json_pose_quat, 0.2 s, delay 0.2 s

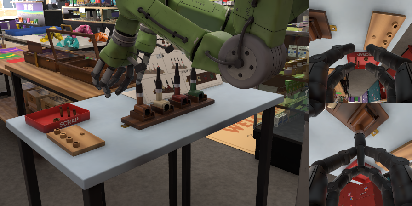R 502 98 149, 25 24 -94, -70 71 0, 7, tips 18 -11 145, 18 12 146, -18 4 145, -18 -5 145. L 425 241 159, 47 4 -88, -8 100 0, 17, tips 18 17 147, 18 -17 146, -18 -17 147, -18 17 147. Base. Camera -317 713 401, 72 -61 -32, -66 -75 -3
{"right": {"position": [0.502, 0.098, 0.149], "rotation": [0.163, -0.374, 0.911, 0.065], "gripper": 0.007, "thumb": [0.018, -0.011, 0.145], "index": [0.018, 0.012, 0.146], "middle": [-0.018, 0.004, 0.145], "ring": [-0.018, -0.005, 0.145]}, "left": {"position": [0.425, 0.241, 0.159], "rotation": [0.241, -0.039, 0.970, 0.011], "gripper": 0.017, "thumb": [0.018, 0.017, 0.147], "index": [0.018, -0.017, 0.146], "middle": [-0.018, -0.017, 0.147], "ring": [-0.018, 0.017, 0.147]}, "base": [0.000, 0.000, 0.000]}

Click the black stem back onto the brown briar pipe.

{"right": {"position": [0.502, 0.097, 0.145], "rotation": [0.163, -0.375, 0.910, 0.064], "gripper": 0.013, "thumb": [0.018, -0.014, 0.145], "index": [0.018, 0.016, 0.146], "middle": [-0.018, 0.007, 0.145], "ring": [-0.018, -0.009, 0.145]}, "left": {"position": [0.425, 0.240, 0.159], "gripper": 0.018, "index": [0.018, -0.016, 0.146]}}
